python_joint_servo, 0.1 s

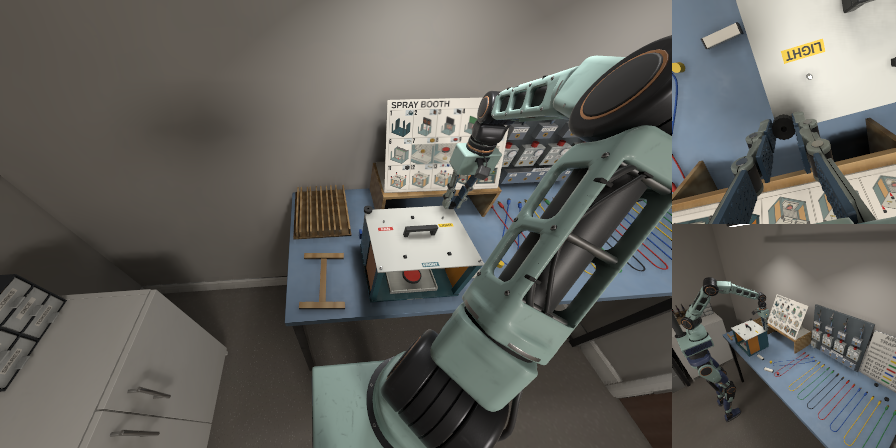R joints 51 39 33 85 -23 62 167, 514 -271 214, 0 0 -100, 1 100 0, 23. Torso joints 434. Base. Head -5 49. Camera -2 129 728, 66 -5 -75, -8 -100 0
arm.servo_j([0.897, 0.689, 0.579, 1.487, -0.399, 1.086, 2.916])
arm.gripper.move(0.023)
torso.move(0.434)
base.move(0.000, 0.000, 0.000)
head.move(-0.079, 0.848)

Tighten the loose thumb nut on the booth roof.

arm.servo_j([0.881, 0.680, 0.551, 1.491, -0.377, 1.079, 2.858])
arm.gripper.move(0.035)
head.move(-0.076, 0.846)
